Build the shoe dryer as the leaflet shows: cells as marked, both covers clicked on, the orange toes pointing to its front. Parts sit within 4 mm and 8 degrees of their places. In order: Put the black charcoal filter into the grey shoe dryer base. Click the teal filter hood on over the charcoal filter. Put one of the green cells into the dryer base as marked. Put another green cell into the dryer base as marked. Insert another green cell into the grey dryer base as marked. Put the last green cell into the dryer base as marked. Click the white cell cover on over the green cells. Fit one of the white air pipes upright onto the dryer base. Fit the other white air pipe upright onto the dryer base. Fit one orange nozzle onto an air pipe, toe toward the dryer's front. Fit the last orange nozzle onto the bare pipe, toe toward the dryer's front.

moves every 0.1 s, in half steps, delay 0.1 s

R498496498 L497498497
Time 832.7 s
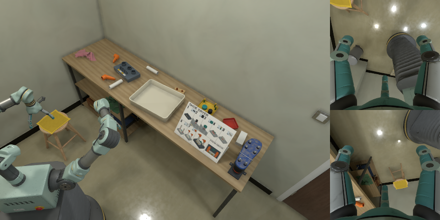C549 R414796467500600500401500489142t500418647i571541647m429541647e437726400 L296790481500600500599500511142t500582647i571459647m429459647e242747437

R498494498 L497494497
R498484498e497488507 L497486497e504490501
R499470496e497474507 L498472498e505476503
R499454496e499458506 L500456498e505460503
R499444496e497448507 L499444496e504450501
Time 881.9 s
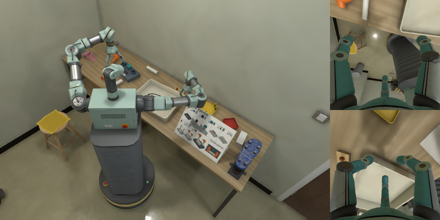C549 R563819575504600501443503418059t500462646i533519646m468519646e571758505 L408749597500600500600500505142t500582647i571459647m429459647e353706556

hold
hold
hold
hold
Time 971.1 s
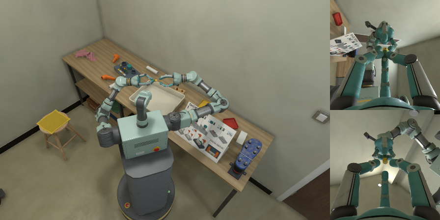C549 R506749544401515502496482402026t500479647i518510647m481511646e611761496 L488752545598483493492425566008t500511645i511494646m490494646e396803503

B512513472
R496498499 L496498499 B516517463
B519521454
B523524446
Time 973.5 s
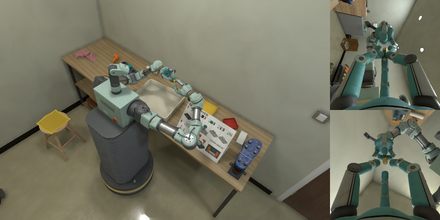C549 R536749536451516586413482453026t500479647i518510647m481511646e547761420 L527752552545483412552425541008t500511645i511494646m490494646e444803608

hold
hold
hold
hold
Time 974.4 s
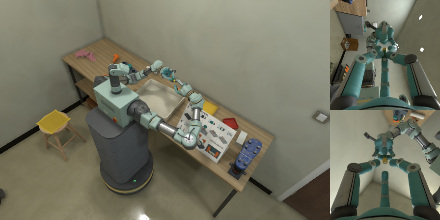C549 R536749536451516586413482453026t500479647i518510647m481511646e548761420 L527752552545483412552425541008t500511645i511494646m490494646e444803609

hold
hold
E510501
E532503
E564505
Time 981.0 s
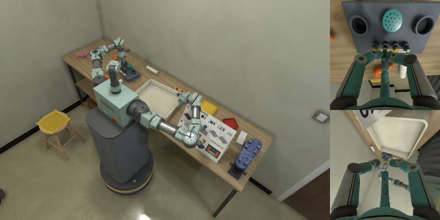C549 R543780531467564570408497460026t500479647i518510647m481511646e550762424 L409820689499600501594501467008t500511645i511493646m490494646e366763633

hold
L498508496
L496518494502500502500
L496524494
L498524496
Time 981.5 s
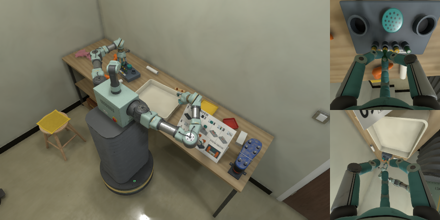C549 R543780531467564570408497460026t500479647i518510647m481511646e550762424 L409822689499600501594502467008t500511645i511493646m490494646e365764633

L500524496
L500524498
L500524498
L498524498
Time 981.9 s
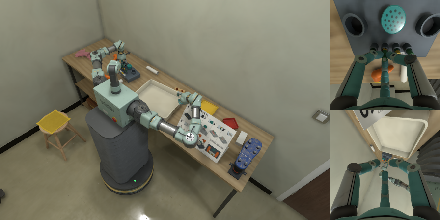C549 R543780531467564570408497460026t500479647i518510647m481511646e550762424 L409828688498600502594502467008t500511645i511493646m490494646e365767632

L498526496e506520502
L498524498e508522502
L498516498
hold
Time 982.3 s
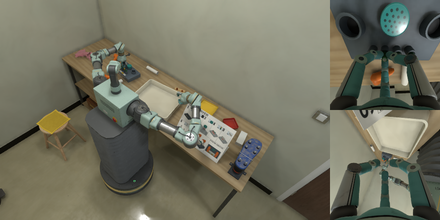C549 R543779531467564570408497460026t500479647i518510647m481511646e550762424 L409832688498600502594502467008t500511645i510493646m490494646e365770632

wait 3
L498500498t500491495i486508492m514507492
L498498498t500501500i499500500m501500500
L498496498t500501500i501499500m499499500
Lt500502500i502499500m498499500
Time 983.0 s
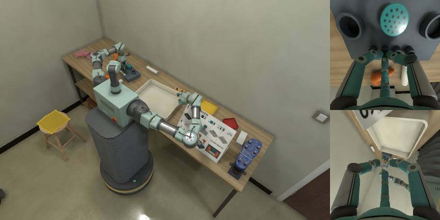C549 R544780531467564570408497460026t500479647i518510647m481511646e550762424 L409831688498600502594502467011t500513646i512493647m488493647e365770632

Lt500503500i503498500m497498500
Lt500507500i505497500m494497500
hold
Lt500504501
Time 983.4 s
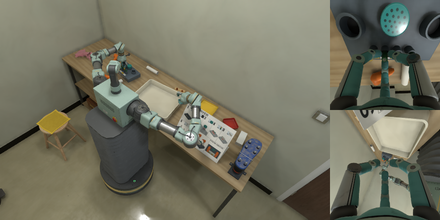C549 R543780531467564570408497460026t500479647i518510647m481511646e550762424 L408831688498600502594502467022t500519646i516490647m484490647e365769632

L500494498
L500486498i501500500
L500474498
L500460498
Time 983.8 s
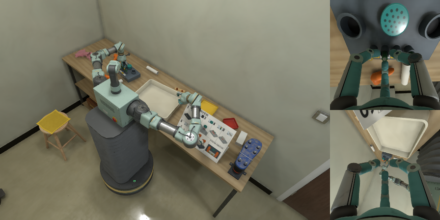C549 R543780531467564570408497460026t500479647i518510647m481511646e550762424 L409830688498600502594502467025t500520647i518489647m482490647e365769632

L491450486500498496500t500501500
L474452459500494488500
L455460430499488482500
L441468408499486476500
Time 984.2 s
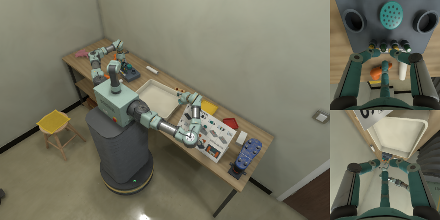C549 R544780531467564570409497460026t500479647i518510647m481511646e550762424 L407823685502600502595499469026t500521647i518490647m482490647e361766631

L436470400499484474500
L438470400499486474500
R500498498 L449470410497486476500
L459474429497490480500
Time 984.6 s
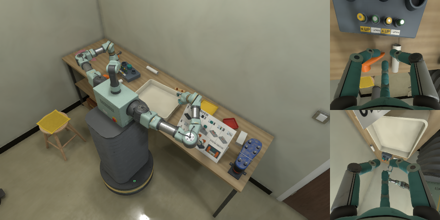C549 R543779531467564570408497460026t500479647i518510647m481511646e550762424 L396818668517599503596484477026t500521647i518490647m482490647e338765619

L474482451497492486500
L485490473
hold
hold
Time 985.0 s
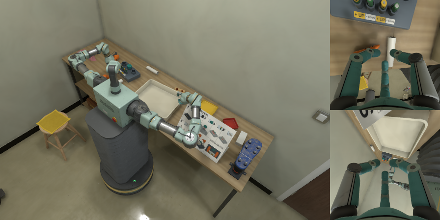C549 R543780531467564570408497460026t500479647i518510647m481511646e550762424 L392815660524597503596477482026t500521647i518490647m482490647e327762610

hold
hold
B499499498
B496495491
L500496498 B492488479
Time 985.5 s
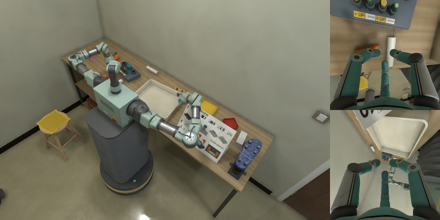C549 R544780531468564570408497460026t500479647i518510647m481511646e549762422 L393816660524597502595477481026t500521647i518490647m482490647e328762610

B487481465
B481475453
B476470444
B473466436
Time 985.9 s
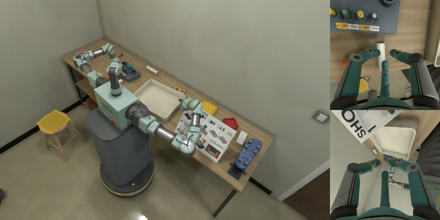C549 R548780507476564573404497471026t500479647i518510647m481511646e540762394 L413816653524597499593477471026t500521647i518490647m482490647e345762609

B471463429
B469461424
B467460422
B467460422
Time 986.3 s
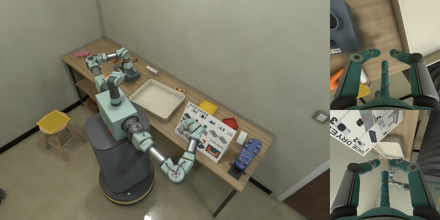C549 R549780460492564576400497492026t500479647i518510647m481511646e517762351 L448815631524597494585477452026t500521647i518490647m482490647e374762604

B468461424
B471463429
B474466436
B478471445
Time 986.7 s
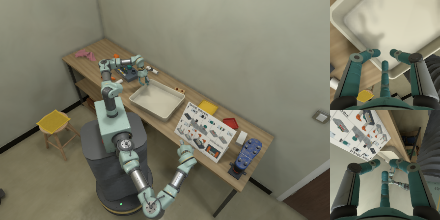C549 R540779413509564577401497513026t500479647i518510647m481511646e486762315 L478815602522597490572477435026t500521647i518490647m482490647e399762592

B482477456
B487483467
B492489480
B497495491
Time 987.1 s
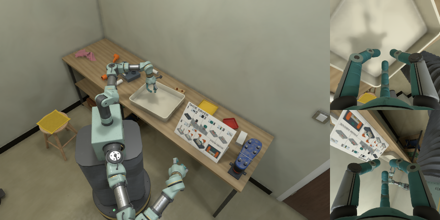C549 R531780390517564575403497525026t500479647i518510647m481511646e471762302 L492815585520597487564477427026t500521647i518490647m482490647e410762586

B504499495
B512500490
B520498482
B528497474
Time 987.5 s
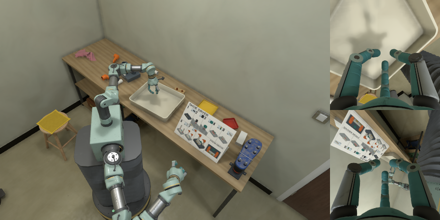C549 R531779386520564574404498528026t500479647i518510647m481511646e469762299 L498815582520597486561476425026t500521647i518490647m482490647e420762585

B535495467
B541494461
B547493456
B552493452
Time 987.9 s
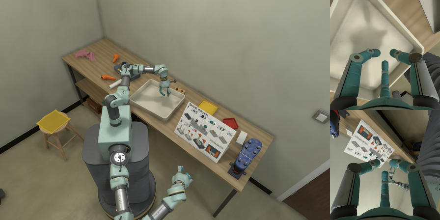C549 R540779377526564572407497536026t500479647i518510647m481511646e469762296 L524815575519597485555477420026t500521647i518490647m482490647e443762585

B555492448
B558492445
B560491443
B561491442
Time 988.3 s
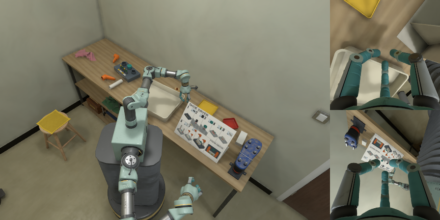C549 R555779357538564567414497552026t500479647i518510647m481511646e471762289 L573816555516597482540477411026t500521647i518490647m482490647e501762577

B561491442
B560491443
B558491446
B554492449
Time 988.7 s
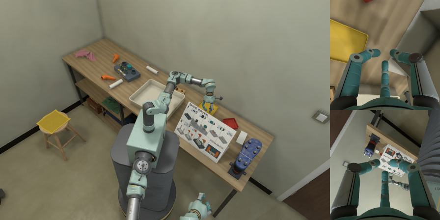C549 R564780338548564560423497564026t500479647i518510647m481511646e470762284 L612815531513597479526477406026t500521647i518490647m482490647e538762566

B550493453
B544494458
B538495464
B532496470
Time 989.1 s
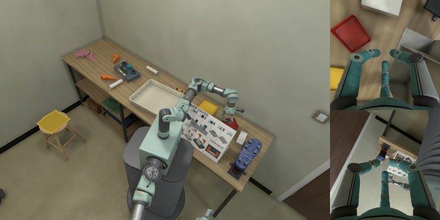C549 R571780316556564552434497575026t500479647i518510647m481511646e469762277 L648815499509597478512477403026t500521647i518490647m482490647e583762545

B525497476
B517498483
B509499491
hold
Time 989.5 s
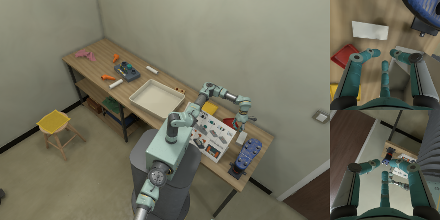C549 R572780307560564548439497579026t500479647i518510647m481511646e468762276 L661815485508597477505477403026t500521647i518490647m482490647e596762536

hold
hold
hold
hold
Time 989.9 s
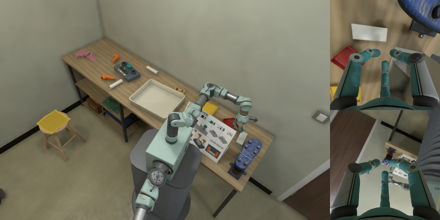C549 R571779308560564548439497579026t500479647i518510647m481511646e469762275 L660815486508597477505477403026t500521647i518490647m482490647e596762536

hold
hold
hold
hold
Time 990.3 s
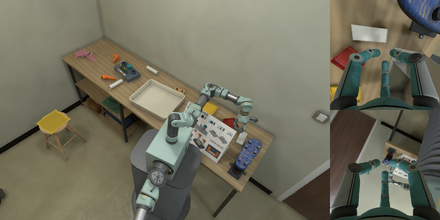C549 R572780307560564548439497579026t500479647i518510647m481511646e469762275 L661815485508597477505477403026t500521647i518490647m482490647e597762536

hold
hold
hold
E509498
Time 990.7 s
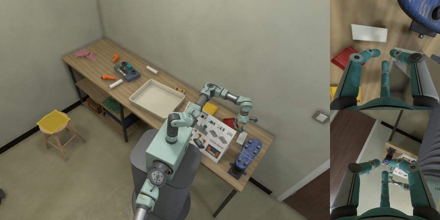C549 R572780307560564548439497579026t500479647i518510647m481511646e469762275 L661815485508597477505477403026t500521647i518490647m482490647e596762536

E533492
E565483
E592475
E603473
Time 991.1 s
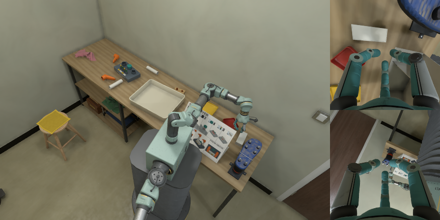C549 R572780307560564548439497579026t500479647i518510647m481511646e469762275 L661815485508597477505477403026t500521647i518490647m482490647e596762536

E591476
E561484
hold
hold
